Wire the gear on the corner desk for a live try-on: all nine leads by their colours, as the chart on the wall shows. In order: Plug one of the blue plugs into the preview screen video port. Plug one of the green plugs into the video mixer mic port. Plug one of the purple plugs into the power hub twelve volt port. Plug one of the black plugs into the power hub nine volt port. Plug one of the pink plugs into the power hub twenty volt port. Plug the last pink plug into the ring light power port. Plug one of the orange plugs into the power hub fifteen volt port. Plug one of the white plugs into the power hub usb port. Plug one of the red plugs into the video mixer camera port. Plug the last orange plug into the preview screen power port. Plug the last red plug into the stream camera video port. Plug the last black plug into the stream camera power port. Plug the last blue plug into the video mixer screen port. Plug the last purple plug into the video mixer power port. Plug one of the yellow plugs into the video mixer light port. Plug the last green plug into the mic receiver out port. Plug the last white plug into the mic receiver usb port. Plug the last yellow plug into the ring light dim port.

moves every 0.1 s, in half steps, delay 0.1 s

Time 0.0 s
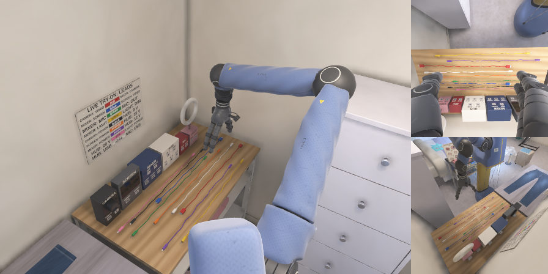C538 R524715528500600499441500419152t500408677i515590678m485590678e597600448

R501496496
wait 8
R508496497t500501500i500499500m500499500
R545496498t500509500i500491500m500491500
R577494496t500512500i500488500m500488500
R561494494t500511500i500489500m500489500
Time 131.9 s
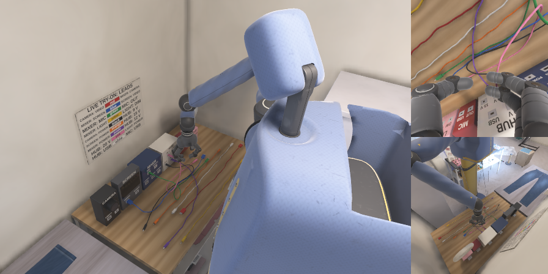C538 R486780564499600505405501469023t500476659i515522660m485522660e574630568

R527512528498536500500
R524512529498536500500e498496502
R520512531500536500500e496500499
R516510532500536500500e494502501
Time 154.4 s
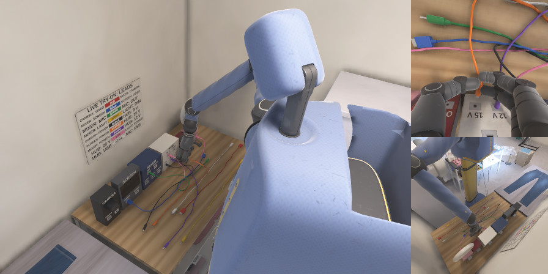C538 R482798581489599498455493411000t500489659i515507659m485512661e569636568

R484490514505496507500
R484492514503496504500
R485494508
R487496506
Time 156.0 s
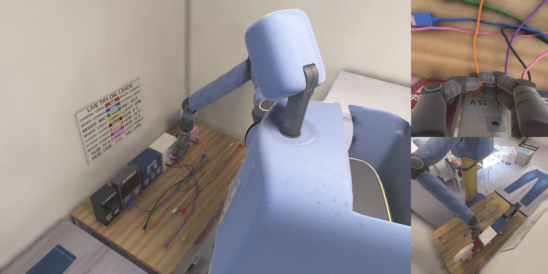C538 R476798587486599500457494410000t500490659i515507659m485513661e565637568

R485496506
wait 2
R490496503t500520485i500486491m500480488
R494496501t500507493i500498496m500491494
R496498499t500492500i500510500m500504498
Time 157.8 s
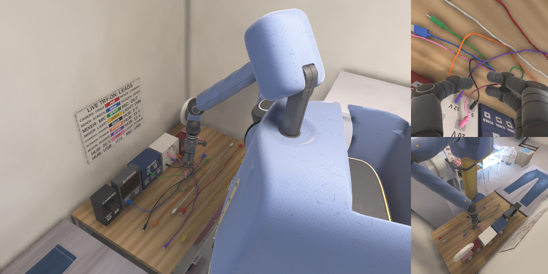C538 R487788558491600496505497400024t500477659i515522660m485523660e578632567

R481494413500462498500e459506505
R481496413501464496500e457514504
R483498411502464496500
R477496410502464498500
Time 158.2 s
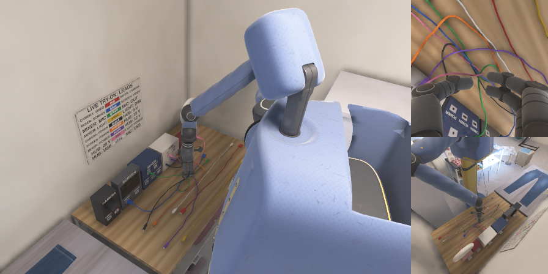C538 R483787542494600495529497404023t500477659i515522660m485523660e571633568

R479498411502462498500
R479498413502462498500
R481498411502464498500e436514500
R481498411502464498500
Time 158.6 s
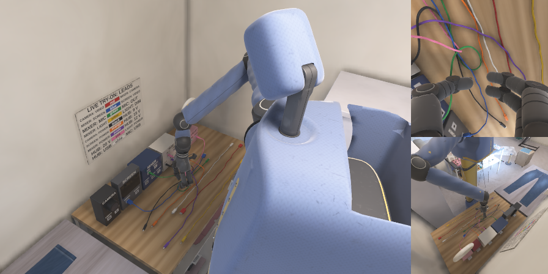C538 R478787523496600496554499416023t500477659i515522660m485523660e560637568

R481500411502464498500
R483502411502462498500
R485506411502462500500
R490522424504466501500
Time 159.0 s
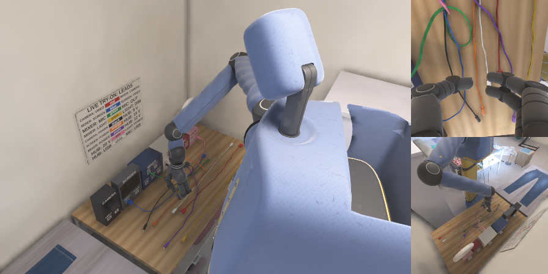C538 R474788504498600497575499434023t500477659i515522660m485523660e544642567

R496536439502472500500e439528486
R501538464502482500500e461524489
R502534486500490500500e485518494
R502524496
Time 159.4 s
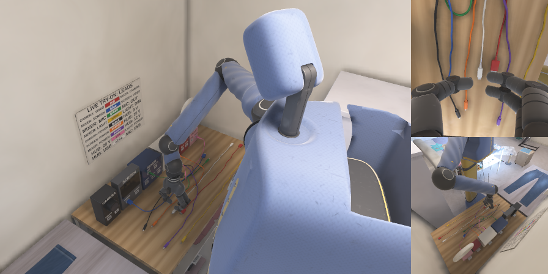C538 R472795492499600499587501450023t500477659i515522660m485523660e531648564

R502514498
hold
hold
hold
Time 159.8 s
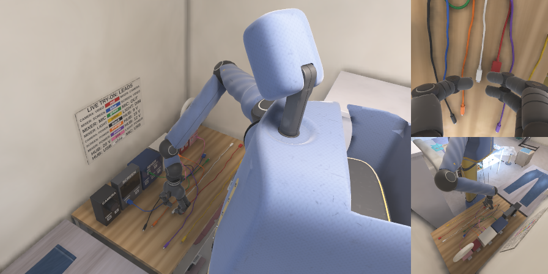C538 R473799492499600498588500452023t500477659i515522660m485523660e529650563

R494508487
R487520476
R488526480
R497524492
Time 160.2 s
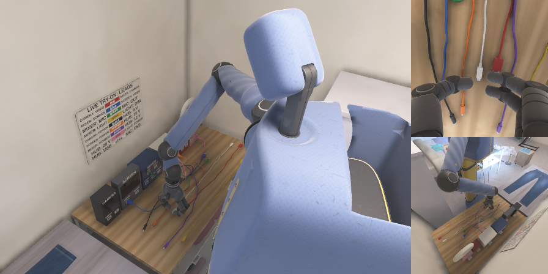C538 R471801489499600498588500452023t500477659i515522660m485523660e526652562

R502520496
R502514498
R502508498
R502506498
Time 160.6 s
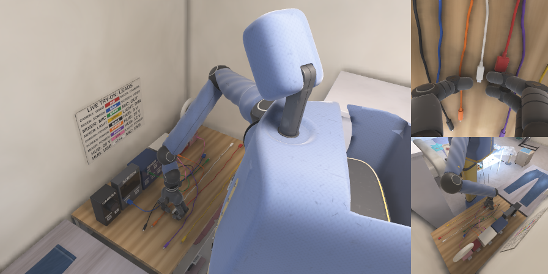C538 R471806489499600498588500452023t500477659i515522659m485523660e524655561

R507502505i500500501
R512500514m500499500
R514500520
R514500520
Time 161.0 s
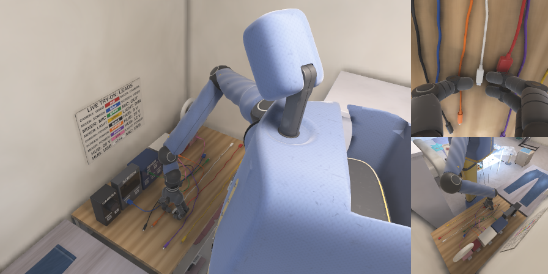C538 R472807490499600498588500452022t500477658i515521659m485522660e526655562

R516500520
R514500518i500502502
R509502511
R506504503
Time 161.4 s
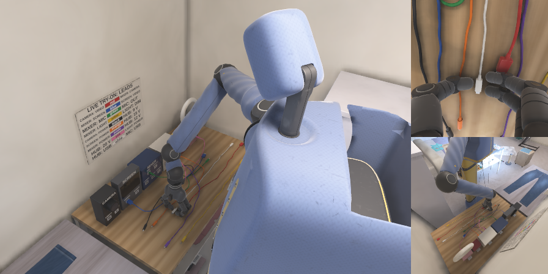C538 R474807494499600498588500452022t500477658i515521659m485522660e530653563

R504506501t500499500i500503502
Rt500499501m500501501
Ri500504503
hold
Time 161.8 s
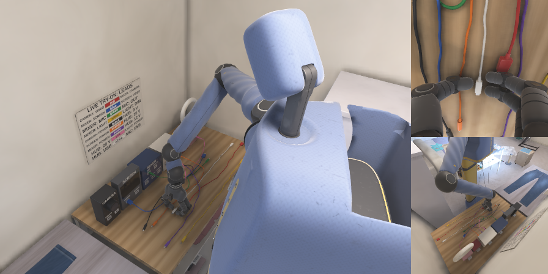C538 R474807495499600498588500452022t500477658i515521659m485521659e531653563

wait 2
R504502501t500504501i500497502m500496501
R506500503
R506500503t500505500i500496501m500495500
Rt500504500i500495500m500495500
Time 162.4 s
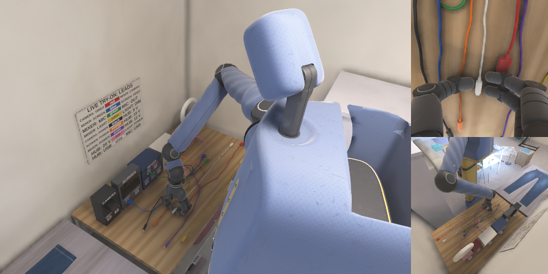C538 R475806495499600498588500452017t500479659i515519660m485519660e531653563

Rt500503500m500495500
Rt500503500i500496501m500495500
Rt500503500i500496501m500495500
Rt500498500i500496501m500501500
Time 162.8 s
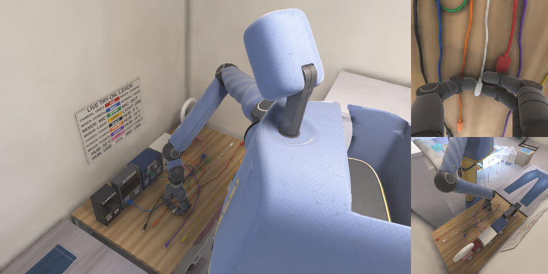C538 R475806495499600498588500452009t500483659i515514659m485514660e532653563

Ri500495500
Ri500495500
Ri500495500
hold
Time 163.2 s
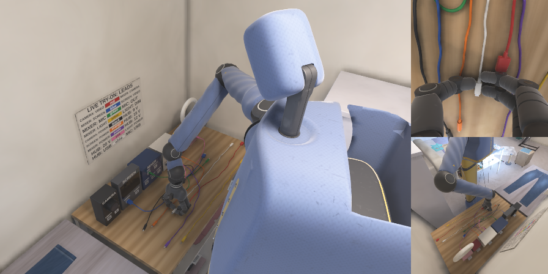C538 R475807495499600498588500452008t500482658i515510660m485515660e532653563

Ri500496500
Ri500496500
Ri500496500
Rt500501500i500499500
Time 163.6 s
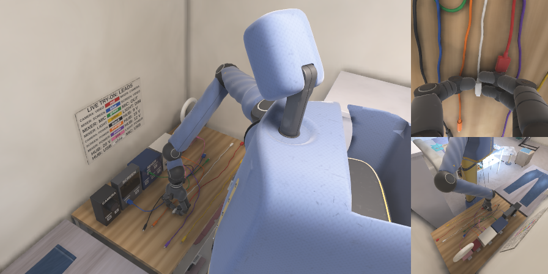C538 R475806495499600498588500452007t500481658i515507660m485515660e532653563

Rt500503499m500498499
R500500498t500505499i500498499m500497499
R500494498
R500488498m500497499
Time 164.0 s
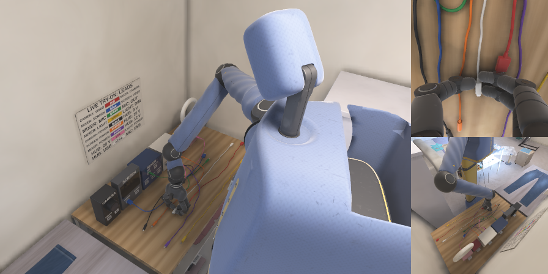C538 R475807495499600498588500452006t500482658i515507660m485515660e532653563

R500482498t500504498e503486504
R502476498m500497499
R500474498t500503499
R501476496
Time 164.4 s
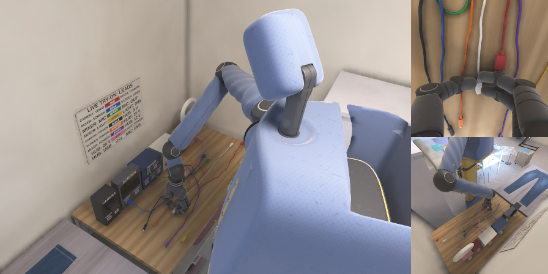C538 R475803496499600498588500452005t500483658i515507660m485514660e533650564

R501484496500498500500
hold
hold
hold
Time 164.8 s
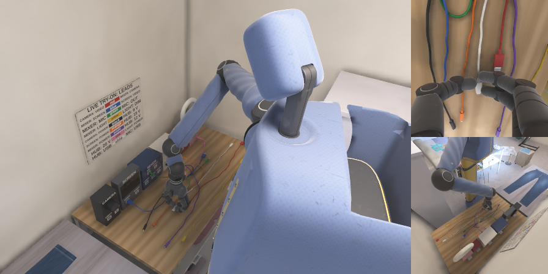C538 R475801495499600498588500453005t500483659i515507660m485514660e533650564

R502512498
R502524498
R502526498
R501518496
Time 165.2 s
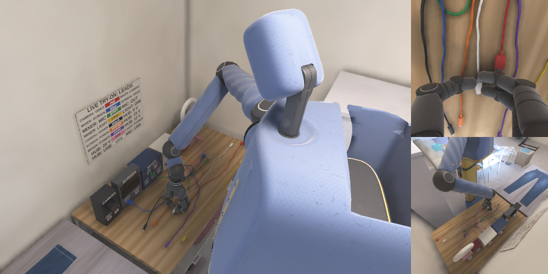C538 R475804495499600498588500453005t500483659i515507660m485514660e532651564

R500508498
R500502498i500496498m500498500
Rt500504498
hold
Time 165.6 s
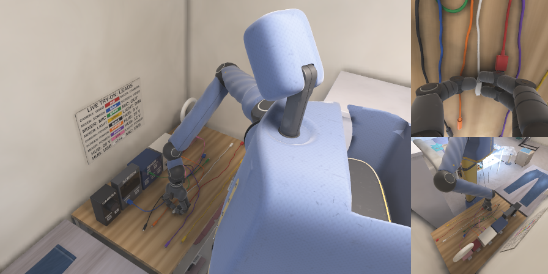C538 R475806495499600498588500453004t500483659i515507660m485513658e532652563

hold
hold
Rt500502499i500500499m500500501
Rt500497499i500508499m500505501
Rt500493500i500515500m500509502
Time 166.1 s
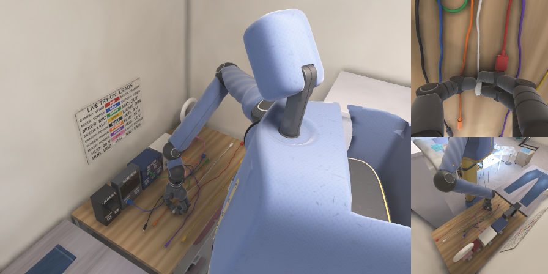C538 R475806495499600498588500453004t500483659i515507660m485513658e532652563

Rt500492500i500515500m500509502
Ri500513500
Rt500498500i500509500
Ri500506500
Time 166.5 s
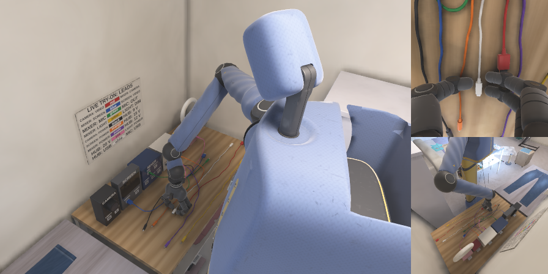C538 R475806495499600498588500453023t500476659i515522660m485522660e531653563

hold
hold
Ri500499501
R500490498i500497501
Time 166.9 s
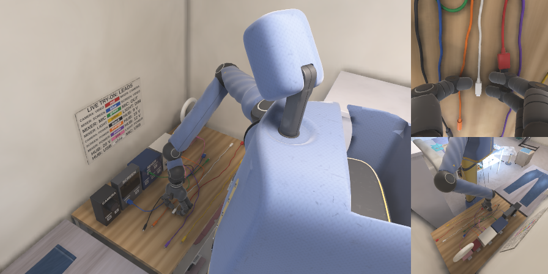C538 R475806495499600498588500453027t500476659i515527660m485523660e531653563

R500478498
R502470498i500497500
R500468498
R501474496
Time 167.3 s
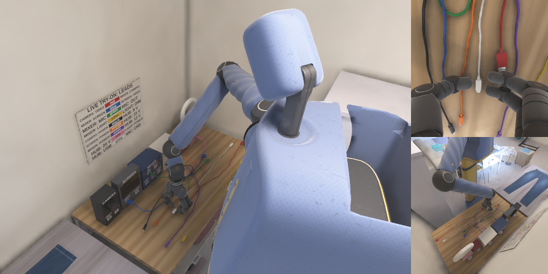C538 R475802495498600498588500453025t500476659i515524660m485523660e533651564

R500482498
R502490498
hold
hold
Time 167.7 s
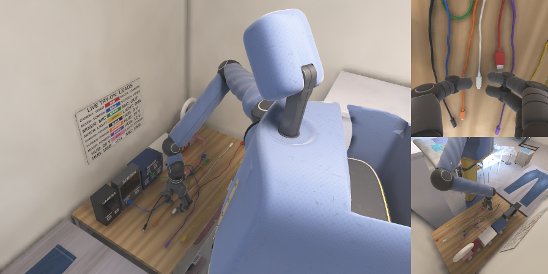C538 R475799495498600498588500453025t500476659i515524660m485523660e534649564

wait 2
R494496487t500495500i500505500m500505500
R489494478e476500495
R489494478i500504500
R494496487
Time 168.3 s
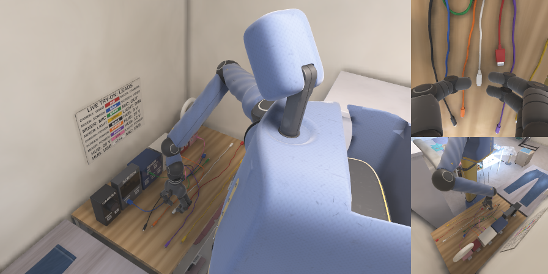C538 R474799493499600498588500453032t500472659i515527660m485526660e531650564

R499496494
R501496496
hold
hold
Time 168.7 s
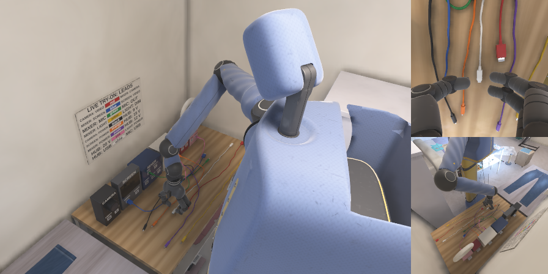C538 R473799492499600498588500453035t500471659i515528660m485528660e530650564

hold
R494510483502490500500t500506500i500494500m500495500
R490522470502482500500
R491526477500486500500m500495500
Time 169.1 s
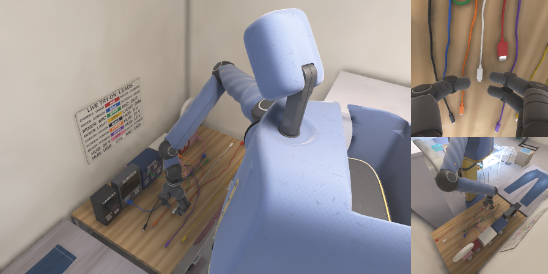C538 R472800490499600498590501457030t500473659i515526661m485526660e528650563

R497522492t500505498i500497498m500496498
R502520496t500501500i500499500m500499500
R502516496t500502498i500495498m500495498
R502510498t500508495i500490496m500490496
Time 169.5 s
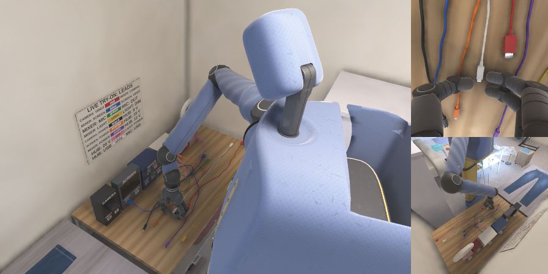C538 R471806488499600498592500461021t500478658i515522660m485522660e524654561

R502504500t500499501i500501501m500501501
R505500507i500504502m500504502
R508498513
R514498520i500505502
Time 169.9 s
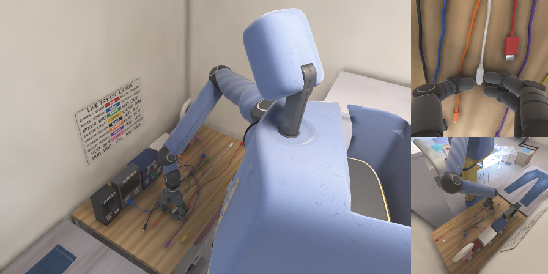C538 R471807489499600498592500461018t500479658i515519659m485520659e524655561

R514500520t500498501i500504502m500503501
R514500520i500504502
R512500520t500498501
R508504513
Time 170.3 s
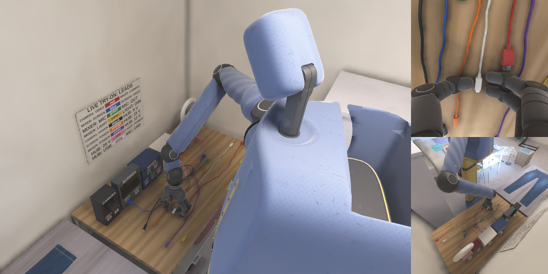C538 R474806494499600498592500461023t500477659i515522659m485522660e530653563

R504506502i500503502m500501501
hold
Ri500503503
hold
R504506501m500500501
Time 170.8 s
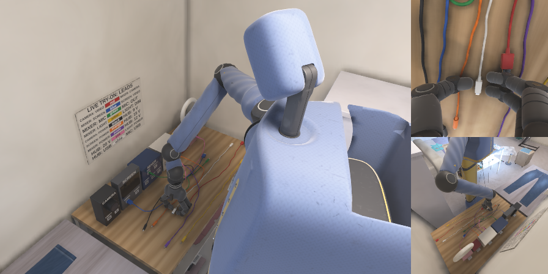C538 R474807495499600498592500461023t500477658i515522659m485522660e530653563

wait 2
R504504502t500504501i500497502m500496501
R505500505t500505500i500496501
Ri500496501m500495500
Rt500504500i500495500m500495500
Rm500495500
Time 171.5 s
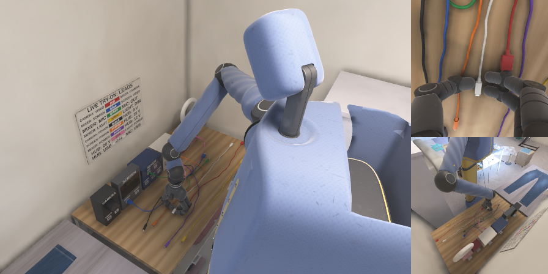C538 R474806495499600498592500461015t500481659i515519660m485519660e531653563

Rt500503500i500496501m500495500
Rt500503500i500496501m500495500
Rt500499500i500496501m500499500
Ri500495500m500501500
